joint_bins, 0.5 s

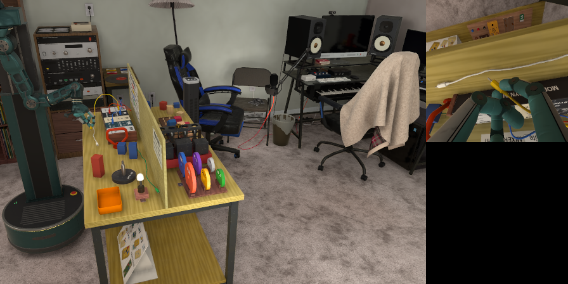R joints -85 7 106 -34 -113 -58, 172 378 881, 5 40 -92, -73 64 24, 19, tips 0 28 103, 12 7 150, -11 6 149. Torso joints 741. Base. Camera 2300 407 1792, -84 31 -45, 33 94 3

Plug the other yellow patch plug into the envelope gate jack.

144 120 151 185 129 176 8 128 128 128 128 128 128 128 128 128 128 128 128 128
